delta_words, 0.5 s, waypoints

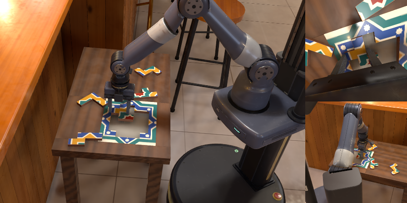R -54 988 1067, 0 100 -1, 100 0 -4, 58. Camera 1762, 5 66 75, 100 -8 0

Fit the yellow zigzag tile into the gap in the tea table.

R up 5 away 1 open 15
